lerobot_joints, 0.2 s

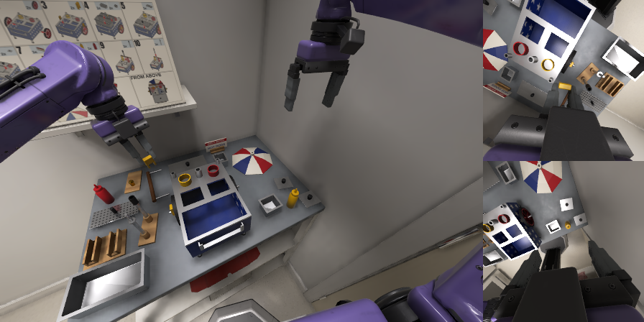R joints 169 14 15 74 122 122 148, 477 -260 406, 0 0 -100, 0 -100 0, 94. L joints 116 41 90 84 -13 -131 -49, 503 169 285, -7 -18 -98, -55 83 -11, 21. Torso joints 671. Base. Head -12 43. Camera 131 -17 572, 72 -15 -68, -21 -98 0
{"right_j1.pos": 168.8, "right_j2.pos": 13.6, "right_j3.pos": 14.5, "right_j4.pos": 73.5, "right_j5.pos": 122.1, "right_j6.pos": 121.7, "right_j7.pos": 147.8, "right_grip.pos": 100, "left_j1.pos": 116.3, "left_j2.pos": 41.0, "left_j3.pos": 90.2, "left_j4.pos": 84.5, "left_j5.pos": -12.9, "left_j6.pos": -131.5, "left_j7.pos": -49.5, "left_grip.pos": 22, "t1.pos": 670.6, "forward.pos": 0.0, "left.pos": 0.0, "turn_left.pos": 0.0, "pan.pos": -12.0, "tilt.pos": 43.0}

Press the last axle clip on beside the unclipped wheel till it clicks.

{"right_j1.pos": 168.8, "right_j2.pos": 13.6, "right_j3.pos": 14.5, "right_j4.pos": 73.6, "right_j5.pos": 122.1, "right_j6.pos": 121.8, "right_j7.pos": 147.8, "right_grip.pos": 100, "left_j1.pos": 117.4, "left_j2.pos": 35.2, "left_j3.pos": 88.2, "left_j4.pos": 78.7, "left_j5.pos": -3.3, "left_j6.pos": -143.4, "left_j7.pos": -59.6, "left_grip.pos": 0, "t1.pos": 670.7, "forward.pos": 0.0, "left.pos": 0.0, "turn_left.pos": 0.0, "pan.pos": -12.0, "tilt.pos": 43.0}
